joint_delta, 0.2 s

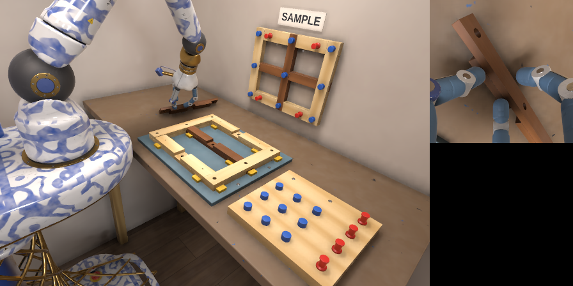R joints 8 34 21 110 17 34 -27, 496 163 894, 2 37 -93, 92 36 16, 35, tips 0 -27 147, 23 13 147, -21 12 146. Torso joints 538. Base. Camera -25 -615 1276, 58 63 -51, 76 -65 6

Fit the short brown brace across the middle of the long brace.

R447496456488460516554503t500501500i500500500m495502502
